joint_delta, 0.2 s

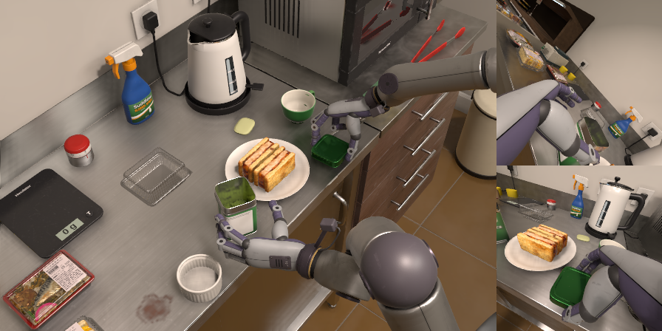R joints -3 32 90 8 23 -9, 614 -199 29, -3 37 -93, 99 10 0, 75, tips 17 4 137, 27 96 138, 5 96 138, -11 28 71. L joints -27 32 127 43 -71 50, 575 138 126, 89 -43 -17, -43 -90 0, 97, tips 17 5 137, 28 -107 138, 6 -108 137, -17 -109 134. Camera 71 630 1045, 48 -48 -74, -73 -68 -3

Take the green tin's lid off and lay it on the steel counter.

R502504503505494493485t503548491i498475497m500476494r500500500 L500500500500500500501t500500500i500499500m500499500r500500500
